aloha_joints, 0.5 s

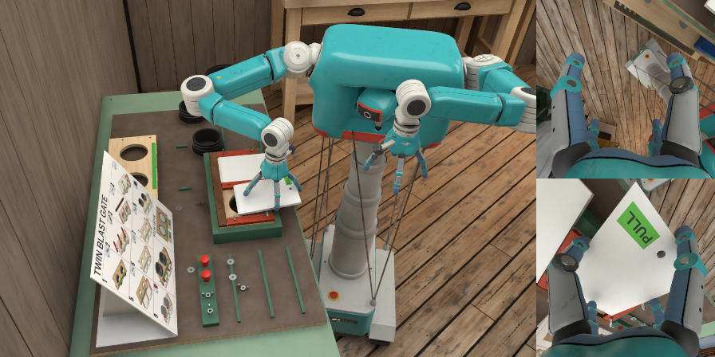R joints 48 70 -52 129 -102 92 -132, 345 -294 98, 1 -3 -100, 95 33 0, 117, tips 0 -65 124, 81 0 119, 0 65 123, -80 0 120. L joints 102 32 -68 90 -75 97 -9, 419 27 294, 0 0 -100, 0 -100 0, 126, tips 0 73 123, 73 0 123, 0 -73 123, -73 0 123. Torso joints 483. Base. Camera 1444 -152 1135, -74 -11 -67, -16 99 2
[1.777, 0.555, -1.193, 1.567, -1.316, 1.695, -0.162, 1.00, 0.000, 0.073, 0.123, 0.073, 0.000, 0.123, 0.000, -0.073, 0.123, -0.073, 0.000, 0.123, 0.834, 1.215, -0.899, 2.258, -1.789, 1.614, -2.306, 0.93, 0.000, -0.065, 0.124, 0.081, 0.000, 0.119, 0.000, 0.065, 0.123, -0.080, 0.000, 0.120, 0.483, 0.000, 0.000, 0.000]

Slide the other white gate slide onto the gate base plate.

[1.777, 0.555, -1.193, 1.567, -1.316, 1.694, -0.161, 1.00, 0.000, 0.073, 0.123, 0.073, 0.000, 0.123, 0.000, -0.073, 0.123, -0.073, 0.000, 0.123, 0.820, 1.197, -0.923, 2.254, -1.834, 1.611, -2.292, 0.81, 0.000, -0.029, 0.123, 0.076, 0.000, 0.122, 0.000, 0.010, 0.115, -0.080, 0.000, 0.120, 0.483, 0.000, 0.000, 0.000]
